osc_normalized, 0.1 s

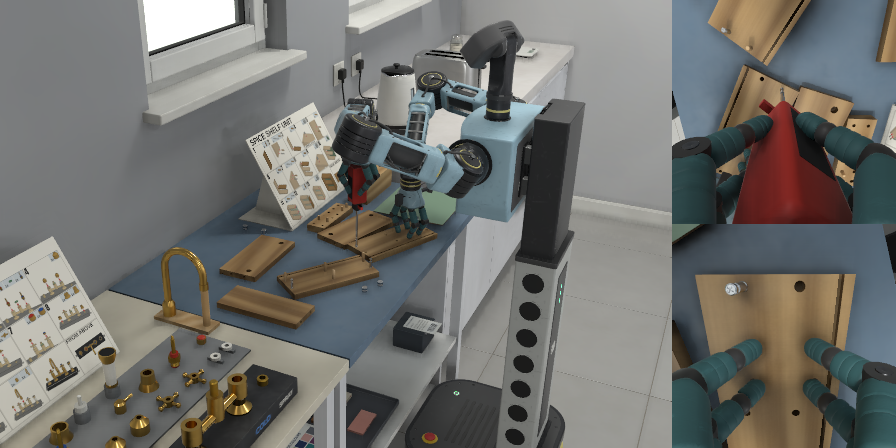R 289 -23 851, 0 0 -100, -90 43 0, 31, tips 18 -24 131, 19 23 131, -19 23 131, -19 -23 131. L 387 119 1018, 3 -4 -100, 100 1 3, 15, tips 21 16 128, 19 -15 129, -19 -15 129, -19 20 131. Base. Camera -466 1940 1869, 41 -81 -43, -89 -45 0

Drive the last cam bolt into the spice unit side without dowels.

[0.000, 0.000, 0.000, 0.000, 0.000, 0.000, 0.42, 0.000, 0.000, 0.000, 0.000, 0.000, 0.000, 0.000, 0.000, 0.000, 0.000, 0.000, 0.000, 0.000, 0.000, -0.004, 0.000, 0.000, 0.000, 1.00, 0.000, 0.000, 0.000, 0.000, 0.000, 0.000, 0.000, 0.000, 0.000, 0.000, 0.000, 0.000, 0.000, 0.000, 0.000]
